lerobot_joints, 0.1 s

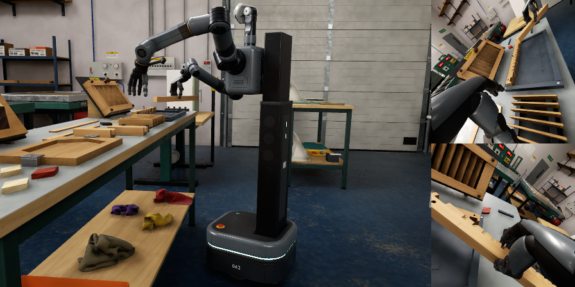R joints 41 34 -40 116 23 -99 62, 578 -85 962, 0 1 -100, 100 -10 0, 25, tips 17 26 123, 25 68 124, 6 67 124, -14 68 121. L joints 62 134 -77 121 139 -43 -45, 401 479 996, 1 0 -100, -87 50 -1, 96, tips 17 13 122, 29 -106 123, 6 -107 125, -18 -107 121. Torso joints 619. Base. Camera -727 1844 1051, 46 -87 -17, -88 -47 2
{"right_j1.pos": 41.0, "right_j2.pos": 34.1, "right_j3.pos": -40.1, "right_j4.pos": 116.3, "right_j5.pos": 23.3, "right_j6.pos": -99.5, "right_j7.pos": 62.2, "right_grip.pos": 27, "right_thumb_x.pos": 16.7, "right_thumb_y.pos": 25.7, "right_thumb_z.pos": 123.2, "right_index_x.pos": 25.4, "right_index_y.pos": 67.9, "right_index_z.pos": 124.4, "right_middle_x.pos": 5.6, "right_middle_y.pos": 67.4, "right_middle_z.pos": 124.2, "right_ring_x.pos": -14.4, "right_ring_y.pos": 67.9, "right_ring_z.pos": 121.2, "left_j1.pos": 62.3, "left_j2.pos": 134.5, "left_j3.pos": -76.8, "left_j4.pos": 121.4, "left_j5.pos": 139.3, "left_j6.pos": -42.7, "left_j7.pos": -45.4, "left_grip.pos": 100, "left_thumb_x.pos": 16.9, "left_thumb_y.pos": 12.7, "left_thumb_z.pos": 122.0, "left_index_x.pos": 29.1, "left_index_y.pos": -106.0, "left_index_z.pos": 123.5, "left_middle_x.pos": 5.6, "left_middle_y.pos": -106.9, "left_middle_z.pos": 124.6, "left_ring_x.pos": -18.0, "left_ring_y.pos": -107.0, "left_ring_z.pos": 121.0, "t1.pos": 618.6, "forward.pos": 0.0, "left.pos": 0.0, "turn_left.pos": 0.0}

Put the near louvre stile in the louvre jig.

{"right_j1.pos": 42.2, "right_j2.pos": 30.7, "right_j3.pos": -43.8, "right_j4.pos": 118.6, "right_j5.pos": 22.8, "right_j6.pos": -100.6, "right_j7.pos": 61.8, "right_grip.pos": 11, "right_thumb_x.pos": 20.3, "right_thumb_y.pos": 57.7, "right_thumb_z.pos": 111.1, "right_index_x.pos": 23.4, "right_index_y.pos": 48.8, "right_index_z.pos": 118.2, "right_middle_x.pos": 5.6, "right_middle_y.pos": 56.5, "right_middle_z.pos": 120.1, "right_ring_x.pos": -14.4, "right_ring_y.pos": 62.2, "right_ring_z.pos": 119.7, "left_j1.pos": 62.3, "left_j2.pos": 134.5, "left_j3.pos": -76.9, "left_j4.pos": 121.4, "left_j5.pos": 139.4, "left_j6.pos": -42.7, "left_j7.pos": -45.5, "left_grip.pos": 100, "left_thumb_x.pos": 16.9, "left_thumb_y.pos": 12.7, "left_thumb_z.pos": 122.0, "left_index_x.pos": 29.1, "left_index_y.pos": -106.0, "left_index_z.pos": 123.5, "left_middle_x.pos": 5.6, "left_middle_y.pos": -106.9, "left_middle_z.pos": 124.6, "left_ring_x.pos": -18.0, "left_ring_y.pos": -107.0, "left_ring_z.pos": 121.0, "t1.pos": 618.7, "forward.pos": 0.0, "left.pos": 0.0, "turn_left.pos": 0.0}
